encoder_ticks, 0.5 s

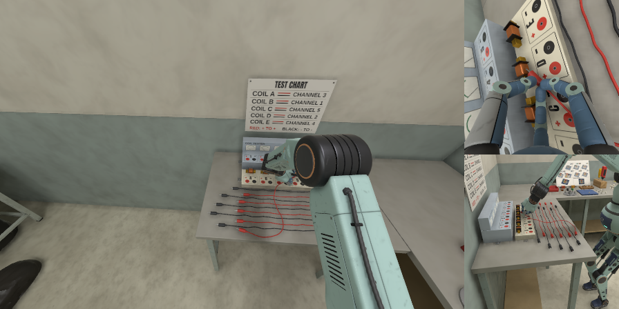R joints -8 44 91 -70 42 -58, 621 -63 47, 37 -57 -74, -40 62 -68, 6, tips 0 -18 147, 7 2 143, -7 2 143. Torso joints 282. Base. Camera 56 215 691, 75 5 -66, 6 -100 0
1956,2549,3080,1247,2523,1388,6,0,-18,147,7,2,143,-7,2,143,282,0,0,2048

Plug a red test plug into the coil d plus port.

1955,2520,3097,1259,2527,1372,0,0,-17,147,0,0,139,1,2,139,282,0,0,2048
